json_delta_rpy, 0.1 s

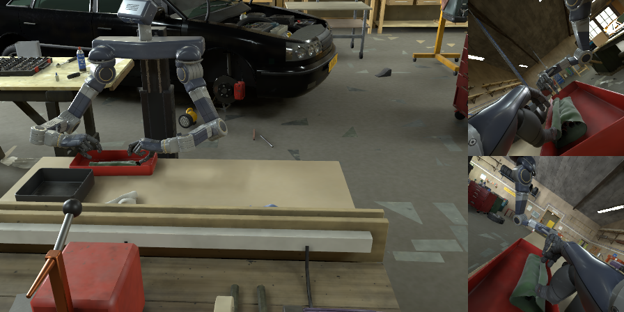R 427 -180 907, -12 58 -80, -1 81 59, 44, tips 15 17 124, 25 76 126, 5 76 125, -10 40 66, -22 40 58. L 443 11 898, 0 -68 -73, 0 73 -68, 42, tips 15 -19 124, 24 -75 125, 6 -76 126, -10 -40 66, -21 -39 59. Base. Camera 2220 527 1744, -90 -5 -43, -5 100 -1

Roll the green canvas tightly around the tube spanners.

{"right": {"position": {"x": 4.2, "y": -4.0, "z": -0.6}, "rotation": {"roll": 1.3, "pitch": -0.8, "yaw": -0.9}, "index": {"index_x": -1.1, "index_y": -0.3, "index_z": -0.4}}, "left": {"position": {"x": 0.3, "y": 0.4, "z": -1.1}, "grip": 0.43}}
